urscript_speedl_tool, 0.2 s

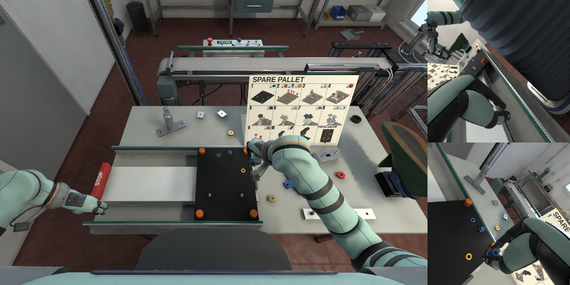R 122 528 296, 0 100 0, -34 0 94, 4, tips 13 27 104, 14 48 105, 5 38 53. L -345 593 150, 0 100 0, -100 0 -1, 0, tips 12 -31 104, 13 -48 106, 6 -36 62. Base. Head 0 54. Camera 718, 0 82 57, 100 0 0

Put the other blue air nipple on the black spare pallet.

speedl(in_tool([0.039, 0.074, 0.022, 0.01, -0.01, -0.07]), a=5) # right
rq_move(255) # right
set_thumb([0.000, 0.000, 0.000]) # right
set_index([0.000, 0.000, 0.000]) # right
set_middle([0.000, 0.000, 0.000]) # right
speedl(in_tool([0.001, -0.004, -0.001, 0.00, 0.00, 0.00]), a=5) # left
rq_move(255) # left
set_thumb([0.000, 0.000, 0.000]) # left
set_index([0.000, 0.000, 0.000]) # left
set_middle([0.000, 0.000, 0.000]) # left
set_base([0.000, 0.000, 0.00])
set_head([0.00, 0.00])
